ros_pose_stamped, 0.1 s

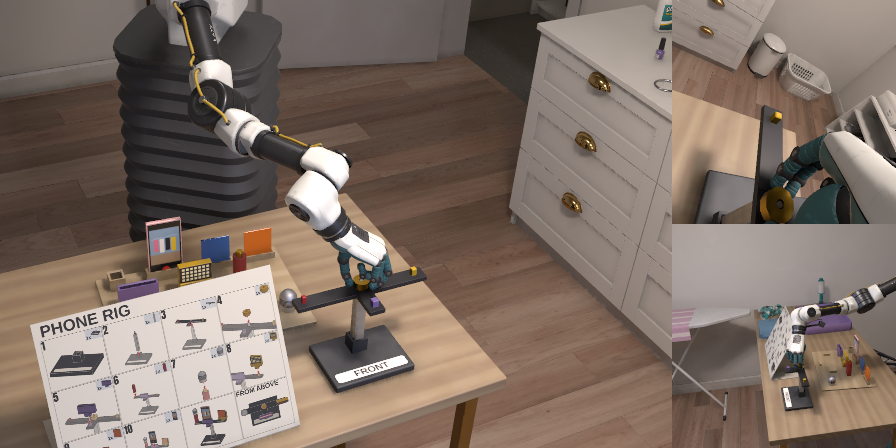R 477 -618 187, 0 0 -100, 97 25 0, 28, tips 15 24 125, 24 67 126, 6 67 126, -10 41 66, -22 40 59. Base. Camera 659 -2100 1373, -13 80 -58, 98 20 5
pose: {position: {x: 0.4767, y: -0.6183, z: 0.1865}, orientation: {x: -0.610, y: -0.792, z: -0.001, w: 0.002}}
gripper: {position: 0.0275}
thumb: {thumb_x: 0.0148, thumb_y: 0.0243, thumb_z: 0.1247}
index: {index_x: 0.0240, index_y: 0.0668, index_z: 0.1259}
middle: {middle_x: 0.0064, middle_y: 0.0668, middle_z: 0.1256}
ring: {ring_x: -0.0103, ring_y: 0.0405, ring_z: 0.0658}
little: {little_x: -0.0217, little_y: 0.0395, little_z: 0.0595}
base: {forward: 0.0000, left: 0.0000, turn_left: 0.000}

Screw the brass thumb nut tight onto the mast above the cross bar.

pose: {position: {x: 0.4763, y: -0.6187, z: 0.1861}, orientation: {x: -0.612, y: -0.791, z: -0.001, w: 0.002}}
gripper: {position: 0.0100}
thumb: {thumb_x: 0.0164, thumb_y: 0.0415, thumb_z: 0.1201}
index: {index_x: 0.0229, index_y: 0.0597, index_z: 0.1238}
middle: {middle_x: 0.0063, middle_y: 0.0606, middle_z: 0.1226}
ring: {ring_x: -0.0103, ring_y: 0.0405, ring_z: 0.0628}
little: {little_x: -0.0206, little_y: 0.0395, little_z: 0.0569}
base: {forward: 0.0001, left: -0.0001, turn_left: 0.000}
